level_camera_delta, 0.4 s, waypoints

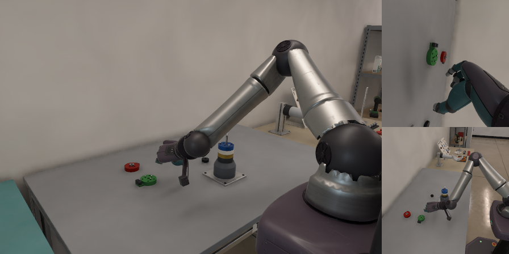R -52 424 912, 17 63 75, -98 0 22, 52, tips 15 1 124, 15 92 125, 6 43 74, -10 40 66, -21 39 59. Base. Camera 500, 1 30 95, 100 -3 0

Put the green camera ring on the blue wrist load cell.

R405537492503533498499t500500500i500500500m500500500r500500500l500500500 B500500500
